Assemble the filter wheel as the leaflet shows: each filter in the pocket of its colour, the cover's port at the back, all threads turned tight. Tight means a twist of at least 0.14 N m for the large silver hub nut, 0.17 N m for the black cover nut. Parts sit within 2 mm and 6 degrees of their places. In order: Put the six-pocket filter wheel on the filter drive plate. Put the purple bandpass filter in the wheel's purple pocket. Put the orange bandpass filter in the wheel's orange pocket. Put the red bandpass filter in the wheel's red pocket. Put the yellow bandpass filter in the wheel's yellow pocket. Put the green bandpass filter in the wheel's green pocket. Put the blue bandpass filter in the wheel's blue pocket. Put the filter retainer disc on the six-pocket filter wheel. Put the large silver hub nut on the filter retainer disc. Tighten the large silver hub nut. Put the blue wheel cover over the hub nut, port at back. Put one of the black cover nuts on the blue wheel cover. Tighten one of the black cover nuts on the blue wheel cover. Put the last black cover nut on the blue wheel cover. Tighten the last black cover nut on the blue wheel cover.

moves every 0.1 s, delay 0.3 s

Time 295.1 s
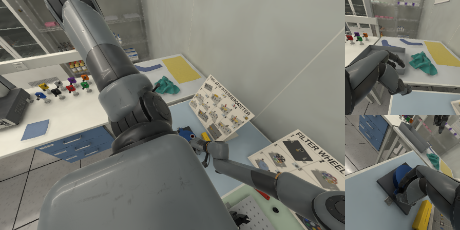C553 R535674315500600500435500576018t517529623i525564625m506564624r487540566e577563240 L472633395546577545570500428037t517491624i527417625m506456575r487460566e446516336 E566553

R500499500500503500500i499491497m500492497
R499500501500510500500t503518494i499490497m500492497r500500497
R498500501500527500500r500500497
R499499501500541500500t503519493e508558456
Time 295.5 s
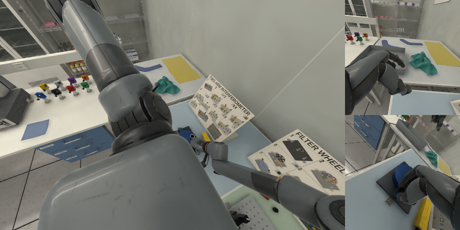C553 R535674315500600500439500579012t516532623i525562624m506561624r487540564e579565238 L472633395546577545570500428037t517491624i527417625m506456575r487460566e446516337 E566553

R500500501500547500500t503521492i499491497m500493497r500500497
R500500501500550500500i499490497m500492497e479552474
R500499502500552499500t502520493m500493497r500501497
R500499503500552499500t502518494e456543493
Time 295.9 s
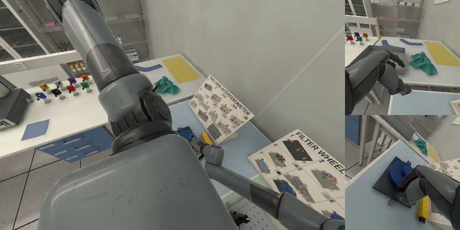C553 R534674315500600499479501598012t517532623i525561624m506560624r487540561e580586223 L472632395546577545570500428037t517491624i527417625m506456575r487460566e446516337 E566553

R501500502500551499500t502518494i499491497r500501498
R501500501499546499500t503517495i499493498m500494498r500501499e455519512
R500499501500528499500t503515495m500495498r500501499
Ri500494498r500501499
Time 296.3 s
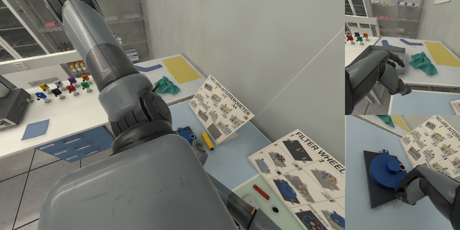C553 R534674316499600500553501585012t516532623i525560624m506560624r487541558e564603220 L472632395546577545570500428037t517491624i527417625m506456575r487460566e446515337 E566553

Rt502513496m500496498r500501499
hold
Re502497503
Rt502514496e506492506
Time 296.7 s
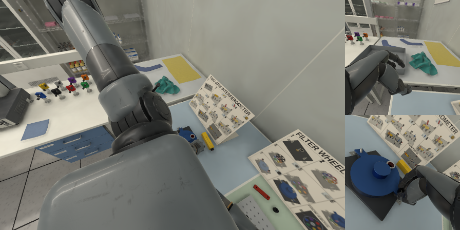C553 R534673315500600500579500562012t516532623i525561625m506560624r486542557e557605222 L472632395546577545570500428037t517491624i527417625m506456575r487460566e447515336 E566553

Rt503515496m500495498e509489509
Rt502512496i500495498m500496498e509489509
R501500501500501500500t501505499i500498500m500499500
R500500501500502500500t500499500i500501500m500501500
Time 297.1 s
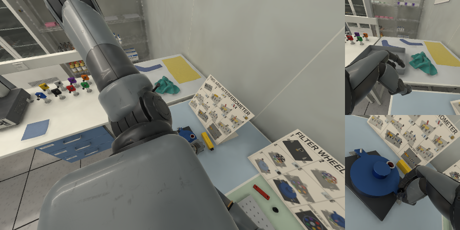C553 R534674316500600500578500562013t516532623i525561624m506561624r486543556e559602224 L472633395546577545570500428037t517491624i527417625m506456575r487460566e447516337 E566553

R500499500500502500500t500499500i500502500m500502500
Rt500499500i500502500m500502500e497503498
R500500500499499500500t500498500i500502500m500503500
R500500500500495500500t500497500i500504500m500504500e500505494
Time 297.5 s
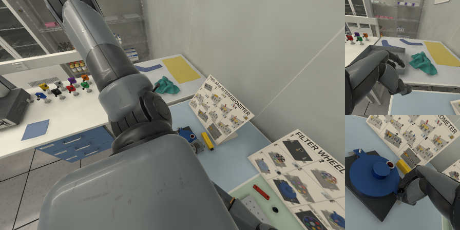C553 R534674316500600500579500561014t516530623i525561625m506561624r486543556e560601226 L472633395546577545570500428037t517491624i527417625m506456575r487460566e446516337 E566553

R500500500500478501500m500503500e511507483
R500500499500460501500r500500501e527500477
R501500498501451500500i500502500m500501500r500499505
R501500498501448500500t501500500r500497506e542474493
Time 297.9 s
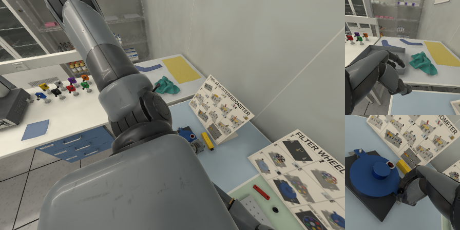C553 R534674316500600500575500566021t516527624i525565624m506565624r486543556e561603222 L472633395546577545570500428037t517491624i527417625m506456575r487460566e446516336 E566553

R501500499501448501500m500501500r500498507
R500500499500448501500m500501501r500499505e533452518
R499499499500453501500r500500504
R500499499500458501500
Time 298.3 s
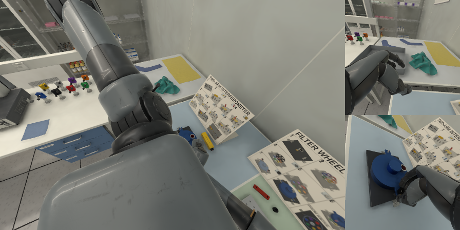C553 R534674316501600500512500599024t517526623i525567624m506566624r487541561e577594219 L472632395546577545570500428037t517491624i527417625m506456575r487460566e446516337 E566553

R501499499500468501500
R503499500500485501500r500500501
R502499500
hold
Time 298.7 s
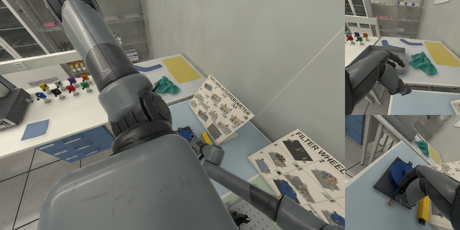C553 R534674315501600500447500585025t517526624i525568624m506567625r487540566e581570234 L472632395546577545570500428037t517491624i527417625m506456575r487460566e446515336 E566553

hold
hold
hold
hold
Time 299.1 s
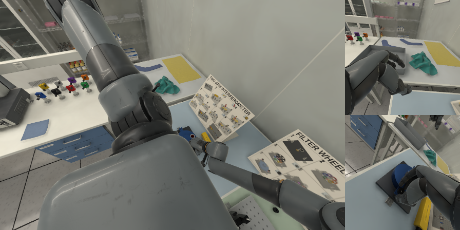C553 R534673315500600500441500581025t517526624i525568624m506567625r487540567e580567236 L472632395546577545570500428037t517491624i527417625m506456575r487460566e446515336 E566553

hold
R500500500500501500500t500502500i500498500m500497500e500501499
R500500499500503500500t500505500i500496500m500494500e502504496
R500500499500504500500i500496500e503507494
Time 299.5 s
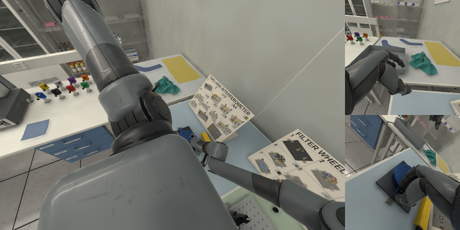C553 R534673315500600500441500581025t517526624i525568624m506567625r487540567e580567236 L472632395546577545570500428037t517491624i527417625m506456575r487460566e446515336 E566553

R500500500500503500500t500504500i500496500m500495500e504509491
R500500500500503500500t500500499i500501500m500499499e504510490
R500500500500503500500t501509498i500497499m500495498r500500498
R500500500500504500500t501515496i500494498m500493497r500500497
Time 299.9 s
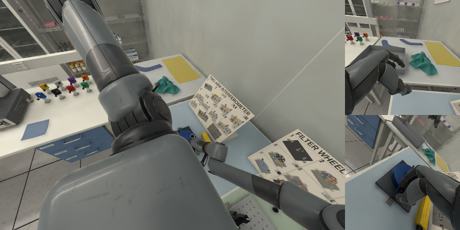C553 R534674315500600500444500583017t517530624i525564625m506563625r487540567e581570234 L472633395546577545570500428037t517491624i527417625m506456575r487460566e446516337 E566553

R499500500500506500500t501512497m500494498
R498500500500520500500t501514495i500494498m500494497r500500497
R498500501500535500500t502516495i499493498m500493497r500500497e492559459
R500499501500544500500t503518494m500493497
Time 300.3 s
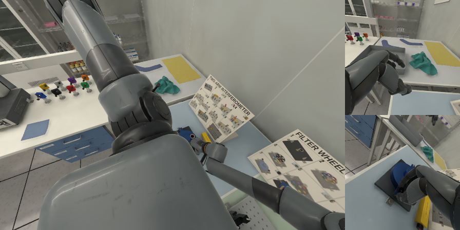C553 R534674315500600499449500586013t517532623i525563624m506561624r487540565e582574230 L472633395546577545570500428037t517491624i527417625m506456575r487460566e446516337 E566553

R500499501500546499500t503520493i499492497m500492496r500500497e469548477
R500500502500547499500t503521492i499491497m500491496
R500500502500547499500t502520493r500500497e460529499
R500499502500547499500r500501497e461517510
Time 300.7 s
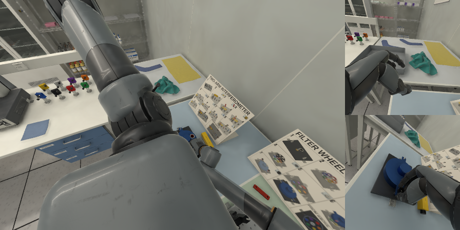C553 R534674315499600499499501600013t517532623i525563624m506560624r487540561e574597217 L472632395546577545570500428037t517491624i527417625m506456575r487460566e446515337 E566553

R500499502500545499500e464508518
R500499502500529499500
R500499501500511499500t503519494i499492498m500492497r500501499
hold
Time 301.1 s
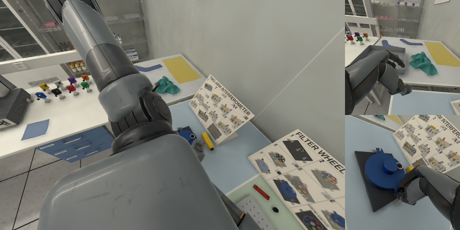C553 R534674315499600500564501577012t517532623i525562624m506560624r487541558e558606219 L472633395546577545570500428037t517491624i527417625m506456575r487460566e446516337 E566553

hold
Rt502516495i499493498m500493497r500501500
Rt502515495i500494498m500494497e507493505
Rt502514495e512489509
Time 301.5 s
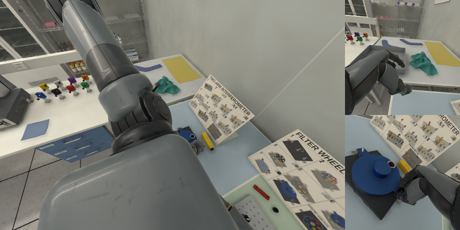C553 R534674315500600500576500564012t517532623i525562624m506560624r487542557e556607220 L472633395546577545570500428037t517491624i527417625m506456575r487460566e446516337 E566553

Rt502512496i500495498m500495498e511488510
R501499502500501500500t501506498i500498499m500498499
R500499501500502500500t500501500i500501500m500501500
R500499501500502500500t500499500
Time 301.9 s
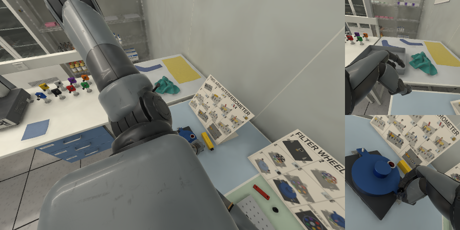C553 R534674316500600500576500565013t517532623i525562624m506560624r486543557e559603223 L472632395546577545570500428037t517491624i527417625m506456575r487460566e446516337 E566553

Rt500499500i500502500m500502500
R500500501500499500500t500499500i500503500m500502500
R500500500500497500500t500498500i500504500m500504500
R500500499500482500500t501497500i500502501e512503488
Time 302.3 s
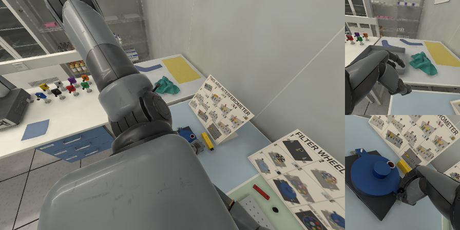C553 R534674316500600500578500563016t517529624i525563624m506561624r486543557e559603224 L472633395546577545570500428037t517491624i527417625m506456575r487460566e446516337 E566553

R501500499500462501500i500501500e526501478
R501500498501450501500t500499500m500502500r500498504e533494477
R501500498501447500500i500501500m500502500r500499505
R501500498501447501500r500499505
